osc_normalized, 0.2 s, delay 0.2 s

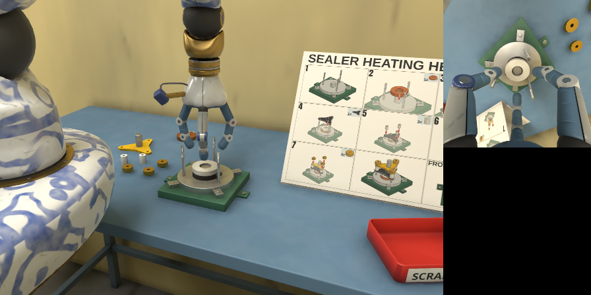R 377 -149 99, -1 0 -100, 94 34 -1, 60, tips 0 -38 147, 33 19 147, -33 19 147. Base. Camera -280 -458 404, 85 35 -39, 38 -92 0

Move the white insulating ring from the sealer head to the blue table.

[-0.004, 0.004, -0.074, 0.000, 0.000, 0.000, 0.16, 0.000, 0.000, 0.000, 0.000, 0.000, 0.000, 0.000, 0.000, 0.000, 0.000, 0.000, 0.000]
